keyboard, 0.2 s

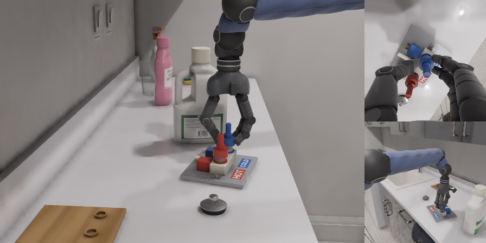R 118 387 1127, 1 100 -1, 98 -1 19, 27, tips 0 -25 176, 15 24 178, -15 25 178. Base. Camera 469, 0 29 96, 100 0 0

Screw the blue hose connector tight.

> d1 w1 e21 x15
